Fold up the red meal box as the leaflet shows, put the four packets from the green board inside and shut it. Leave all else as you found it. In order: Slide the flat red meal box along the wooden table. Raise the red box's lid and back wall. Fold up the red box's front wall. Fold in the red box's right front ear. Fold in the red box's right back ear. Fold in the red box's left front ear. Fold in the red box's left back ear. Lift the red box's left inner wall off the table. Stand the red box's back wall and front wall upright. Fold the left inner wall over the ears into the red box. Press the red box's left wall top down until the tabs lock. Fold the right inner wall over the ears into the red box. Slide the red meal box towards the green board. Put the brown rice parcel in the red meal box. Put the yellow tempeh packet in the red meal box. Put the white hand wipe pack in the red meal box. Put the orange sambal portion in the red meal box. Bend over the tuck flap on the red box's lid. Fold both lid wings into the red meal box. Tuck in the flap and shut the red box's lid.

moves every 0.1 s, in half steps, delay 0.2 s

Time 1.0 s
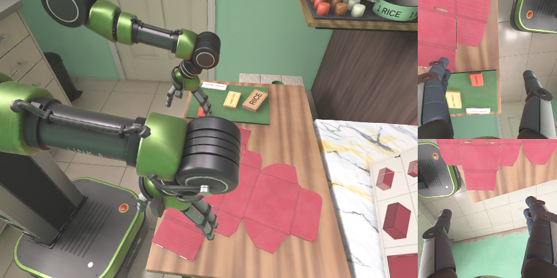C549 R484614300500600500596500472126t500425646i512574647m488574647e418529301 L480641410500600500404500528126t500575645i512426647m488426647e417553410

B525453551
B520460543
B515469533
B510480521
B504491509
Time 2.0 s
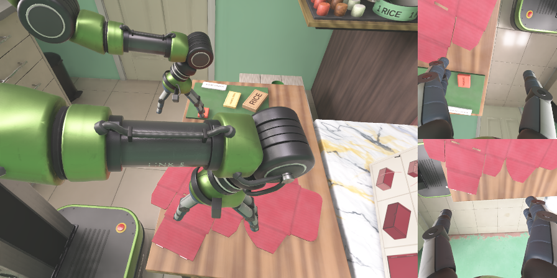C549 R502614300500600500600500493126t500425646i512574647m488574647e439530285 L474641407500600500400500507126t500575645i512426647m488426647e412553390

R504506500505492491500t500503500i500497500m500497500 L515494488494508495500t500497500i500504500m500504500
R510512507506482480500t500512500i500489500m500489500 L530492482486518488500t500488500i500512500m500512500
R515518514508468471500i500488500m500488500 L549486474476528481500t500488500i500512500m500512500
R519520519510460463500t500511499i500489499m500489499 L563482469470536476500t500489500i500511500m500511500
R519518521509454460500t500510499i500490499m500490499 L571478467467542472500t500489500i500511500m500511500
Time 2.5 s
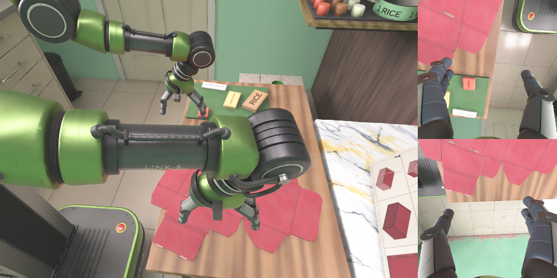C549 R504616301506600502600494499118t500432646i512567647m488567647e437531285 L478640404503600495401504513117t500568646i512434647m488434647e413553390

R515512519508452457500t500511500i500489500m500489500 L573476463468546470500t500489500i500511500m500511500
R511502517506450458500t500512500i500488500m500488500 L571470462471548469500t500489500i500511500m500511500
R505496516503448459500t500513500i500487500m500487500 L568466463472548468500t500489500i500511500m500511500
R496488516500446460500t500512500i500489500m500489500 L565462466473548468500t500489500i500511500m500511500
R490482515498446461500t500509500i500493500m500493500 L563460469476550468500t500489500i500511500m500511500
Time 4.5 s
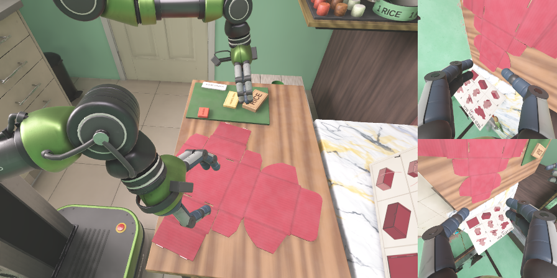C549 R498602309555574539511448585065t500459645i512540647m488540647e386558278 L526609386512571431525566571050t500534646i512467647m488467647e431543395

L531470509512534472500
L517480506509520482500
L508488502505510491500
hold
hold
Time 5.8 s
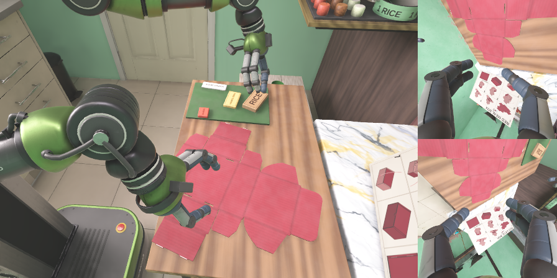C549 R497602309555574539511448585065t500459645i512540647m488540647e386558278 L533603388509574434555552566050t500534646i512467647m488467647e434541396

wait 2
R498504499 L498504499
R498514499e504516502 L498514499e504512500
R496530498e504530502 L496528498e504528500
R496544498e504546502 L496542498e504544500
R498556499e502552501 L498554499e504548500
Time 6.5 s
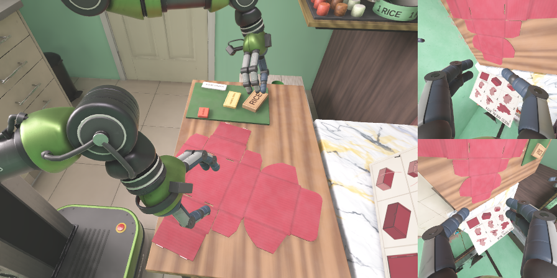C549 R497602309555574539511448585065t500459645i512540647m488540647e386559278 L533603388509574434555552566050t500534646i512467647m488467647e434541396

R498562499e504554502 L498562499e506550501
R498562499e504554502 L498562499e506550501
R498558499e504554502 L498556499e504550500
R498552499e504554502 L496550498e504552500
R496550498e504554502 L496550498e503552499
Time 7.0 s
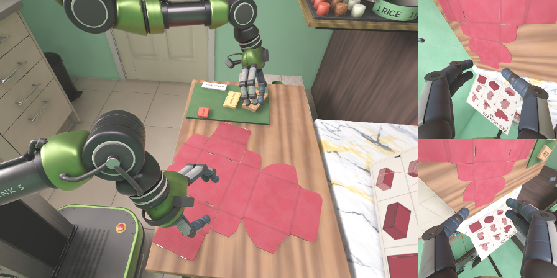C549 R497614309555574539511448585065t500459645i512540647m488540647e386569278 L532615388509574434555552565050t500534646i512467647m488467647e434552396

R496550498e504554502 L496550498e504552500
R498552499e504554502 L498552499e504550500
R498554499e504554500 L498552499e504550500
R498552499e504554500 L498552499e504550500
R498550499e504554502 L498550499e504552502
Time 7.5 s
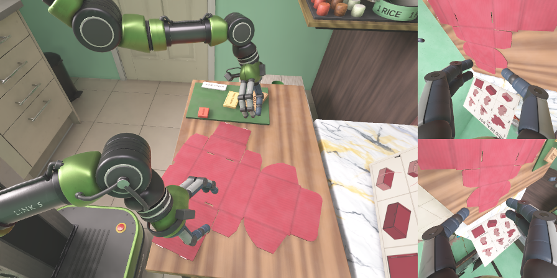C549 R497625309555574539511448585065t500459645i512540647m488540647e385580278 L532626388509574434555552565050t500534646i512467647m488467647e434563396

R498550499e504554502 L498550499e504552502
R498552499e504554502 L498550499e504552500
R498554499e504554502 L498552499e504552500
R498552499e504554502 L498550499e502552501
R498542499e504554500 L496542498e502554501
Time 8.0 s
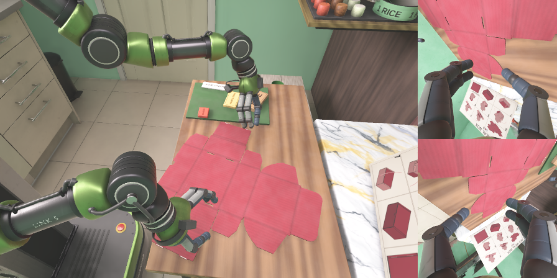C549 R497636309555574539511448585065t500459645i512540647m488540647e386592278 L532637388509574434555552565050t500534646i512467647m488467647e434574396

R498530499e504544500 L496528498e500544500
L496514498
L498504499
hold
hold
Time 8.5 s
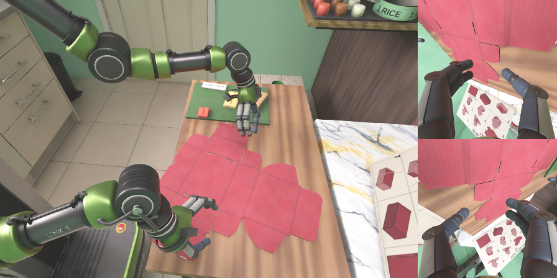C549 R497645309555574539511448585065t500459645i512540647m488540647e386602278 L532645388509574434555552566050t500534646i512467647m488467647e433584395

R497506501 L497502496
R501536507 L494518486
R503568513 L491534473
R501578512 L489548465
R495568509 L490552463
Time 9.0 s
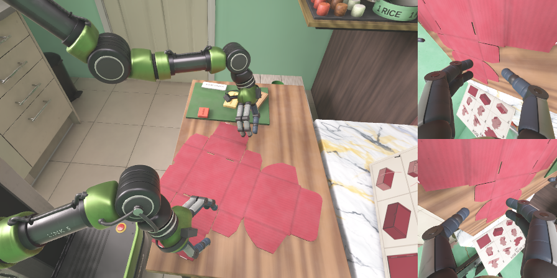C549 R497646310555574539511448585065t500459645i512540647m488540647e386602278 L532646388509574434555552566050t500534646i512467647m488467647e434584395

R487542507 L488554471
R480520508499500502500 L487550482
R478514507 L480536490
R484510505501498503500t500496501 L472520493
R486510497503496504500t500494501 L459514492499498502500
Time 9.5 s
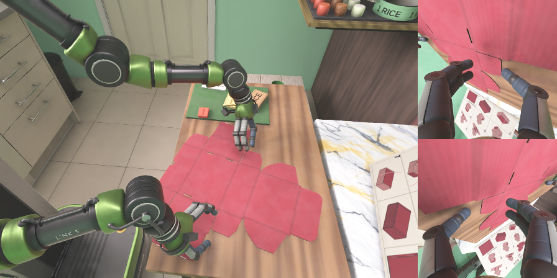C549 R497657312556574538510448585062t500462645i512540647m488540647e386602278 L530657381508574434555552565050t500534646i512467647m488467647e433585393

R483510494504492502500t500493501 L450512492498494504500
R478510486503490504500t500492501 L440510494498488504500t500505501
R473508482501486503500t500490501 L431510494498484504500t500506501
R471508478501484503500t500488501 L424510495498484504500
R469508477501484503500t500487501 L420510493498482504500t500507502
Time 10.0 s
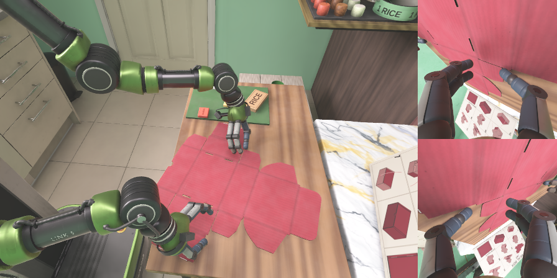C549 R495657312554574540507448585059t500464645i512540647m488540647e384602278 L524658381512574434554551567046t500530645i512467647m488467647e425591391

R469508477501484503500t500486501 L420510493498482504500t500508502
R470508476501484503500t500485501 L421510491498482504500
R469510477501482503500t500485500 L421512491497484505500t500508501
R471510478501482503500t500484500 L421512491499484506500t500508501
R470510480501482503500t500484500 L421512491499484506500
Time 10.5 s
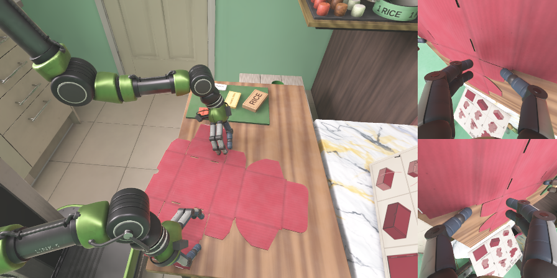C549 R490657308549574546497448586060t500463646i512540647m488540647e379603276 L511658380521574436545550574048t500532645i512467647m488467647e406599388

R469512482501484503500t500483500 L421514491497482505500t500508501
R471512483501486503500 L429514490497484505500t500509501
R474512485500488504500t500483499 L439514491497488505500
Rt500483499 L457514492
Rt500483499 L473514495497496505500t500509501
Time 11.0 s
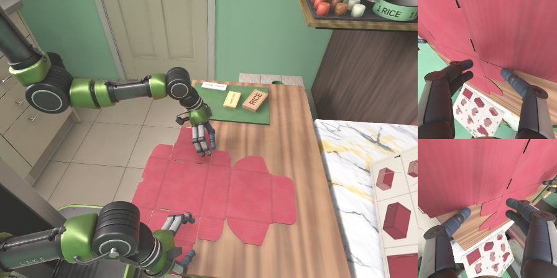C549 R485657305543573552486448584063t500461646i512540647m488540647e374603274 L497658379529574439537550578048t500533645i512467647m488467647e390602385

Rt500483499
Lt500509501
Rt500483499 L488514496
Rt500482499
R496500494502500505500 L485500494498500508500
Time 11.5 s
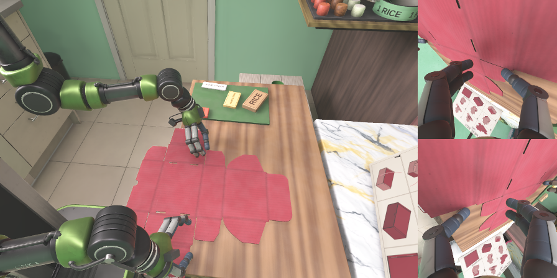C549 R484657304541574553483449584064t500460645i512540647m488540647e373603274 L493658379531574440534550579049t500533645i512467647m488467647e385603385

R505478489504500506500 L479476494497500510500
R531466487511498510500 L454460481496500512500
R572464487522494514500t500487500 L418458462495502513500t500506501
R604470490534492517500t500502501 L383468442494502517500t500497500
R621478492539490520500t500513501 L362480432493504519500t500493499
R625486492539490520500t500515500 L358488427493504519500
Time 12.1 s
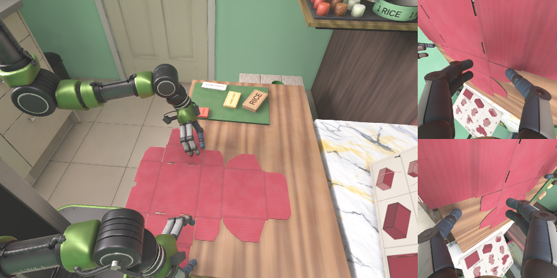C549 R488653303537573557485444581080t500443645i512540647m488540647e379603274 L487653376527575439532553579057t500542646i512467647m488467647e381603384

R626490495538488522500t500511500 L358492427493504519500t500495499
R615500498536490518500 L375504429494504517500
R598514505528492515500 L405524431494504512500
R566522507520496510500 L442538446
R535518507 L470544467
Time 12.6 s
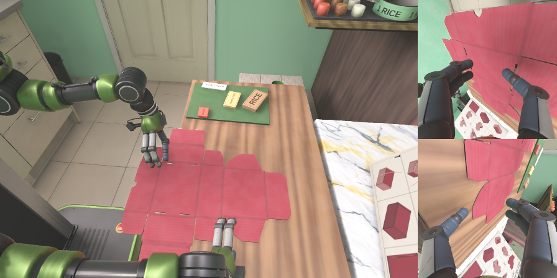C549 R511650302523560577488424563067t500457645i512540647m488540647e414593272 L461650363517575436526559576051t500535645i512467647m488467647e359601384

R511510522 L487534486
R505502552 L495520497
R503500582
R505498599
R504500585
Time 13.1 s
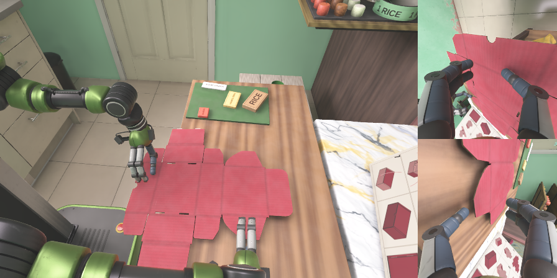C549 R522653305518552584491416554065t500458646i512540647m488540647e428583272 L451657354513574434525562574049t500534645i512467647m488467647e354600386

R501500555
R499500524 L500492500500500496500
L504480500497500489500t500501501
L516470499492502480500
L535468502488504471500
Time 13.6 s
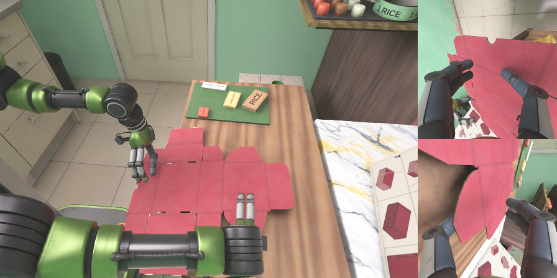C549 R523653321518552583491416554065t500458646i512540647m488540647e430582278 L451658354513574434525562574049t500534645i512467647m488467647e353600386

L558472505486504466500
L580482507485506463500
Rt500501500 L596490506483506462500
L602496507483506462500
L587508506485504468500
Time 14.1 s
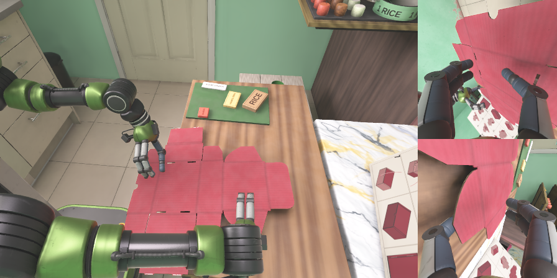C549 R523653321518552583491416554065t500458646i512540647m488540647e430582278 L458653354523566429537562569050t500534646i512467647m488467647e353599384

L555526506490502475500
L523542503495500484500
L504550500500500491500
R495484502504500497500 L498542499
R492462507511498492500 Lt500501500
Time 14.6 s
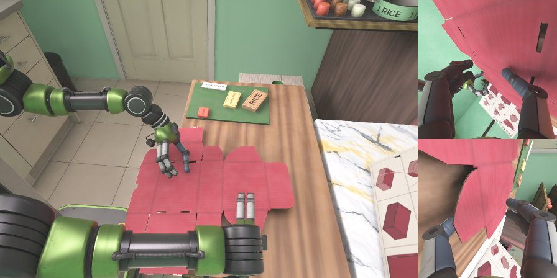C549 R524653321518552583491416554065t500459646i512540647m488540647e430582278 L476655355534551421554558561050t500534646i512467647m488467647e362602382

R482438509518496482500 L493522496t500505500
R468418506523494473500 Lt500508501
R446406504520492465500 Lt500511502
R427400506514494460500t500501500 Lt500513503
R410406508507496456500t500502500 Lt500515503
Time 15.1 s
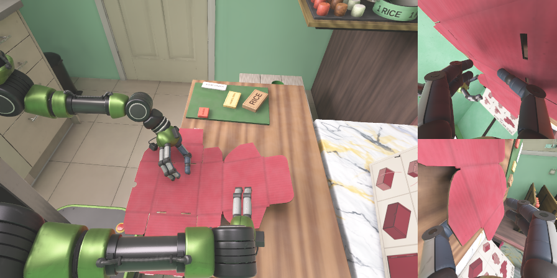C549 R521645322520544587484413547066t500457645i512540647m488540647e423587277 L477658356536551422556555562042t500526643i512467647m488467647e363602383

R400416512500498455500 Lt500516503
R390430513499498454500t500503500 Lt500517503
R383444514498498456500 Lt500519502
R376462513498498456500t500504500 Lt500520502
R373476516498500456500 Lt500521502
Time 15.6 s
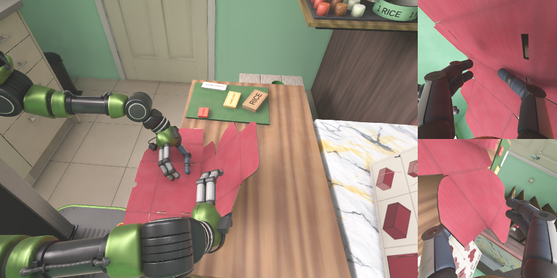C549 R504627324529533590457421543067t500457645i512540647m488540647e394600275 L477658356537551422556555562043t500527644i512467647m488467647e363602383

R371494515497500458500 Lt500522502
R371510515497500458500 Lt500523502
R384524512497500462500 Lt500524502
R400530512499500468500 Lt500525502
R429526506498500477500 Lt500526502
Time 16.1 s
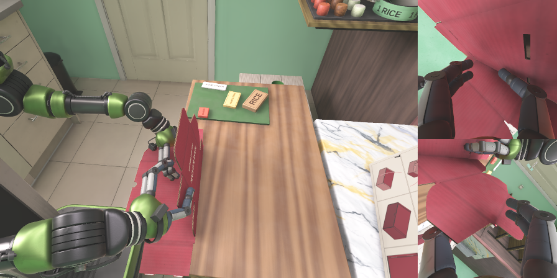C549 R478622326538525589435439545065t500459646i512540647m488540647e360602272 L477658356537551422556555562044t500529644i512467647m488467647e363602383

R460516504 Lt500527501
Rt500501500 Lt500527501
Lt500528501
hold
Rt500500499 Lt500529501
